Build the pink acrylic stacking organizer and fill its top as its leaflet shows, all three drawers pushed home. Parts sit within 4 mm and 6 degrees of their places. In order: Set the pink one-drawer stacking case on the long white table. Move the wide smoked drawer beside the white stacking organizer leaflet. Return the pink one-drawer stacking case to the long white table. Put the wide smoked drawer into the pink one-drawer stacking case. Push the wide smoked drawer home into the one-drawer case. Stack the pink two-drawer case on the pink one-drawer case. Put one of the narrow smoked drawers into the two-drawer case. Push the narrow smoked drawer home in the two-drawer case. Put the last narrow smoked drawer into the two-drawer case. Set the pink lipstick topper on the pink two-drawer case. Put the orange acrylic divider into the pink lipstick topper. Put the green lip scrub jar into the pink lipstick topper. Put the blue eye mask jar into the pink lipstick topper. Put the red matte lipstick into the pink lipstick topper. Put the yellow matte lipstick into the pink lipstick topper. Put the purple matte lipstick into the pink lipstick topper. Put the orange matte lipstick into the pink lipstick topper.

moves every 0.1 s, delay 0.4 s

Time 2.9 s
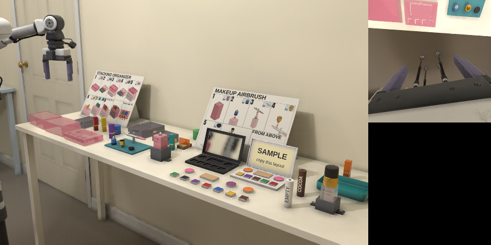C516 R368560641500600500593500462110e282527650

R500481500e500481500
R500482500e500481500
R500483500e500482501
R500486500e499483501
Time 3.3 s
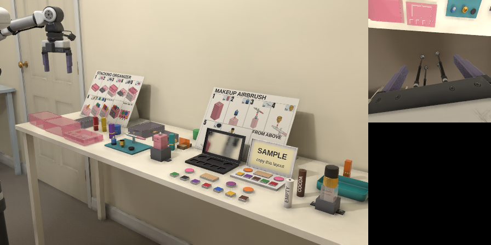C516 R368552641500600500593500463110e282519650

R500493500e499489501
hold
hold
hold
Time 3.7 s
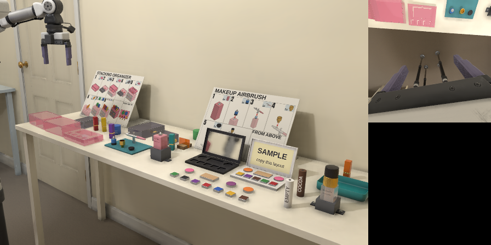C516 R368544641500600500593500463110e282511650

hold
hold
B500498501
B501495504
